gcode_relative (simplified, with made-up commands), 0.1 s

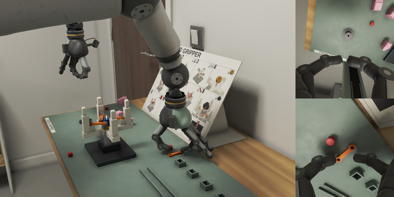R 599 -112 20, -1 0 -100, 77 -64 0, 29, tips 0 -24 129, 23 101 131, 0 23 130, -23 102 129. L 429 293 178, -1 0 -100, 27 -96 0, 8, tips 0 13 129, 23 -103 129, 0 -12 131, -23 -103 129. Base. Camera 172 -856 479, 40 86 -32, 90 -43 -4

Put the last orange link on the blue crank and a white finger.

T1 G91 G1 X0.1 Y0.4 Z-2.8 A0.0 B0.0 C0.0 S29.4
T2 G91 G1 X0.0 Y0.0 Z0.0 A0.0 B0.0 C0.0 S7.4
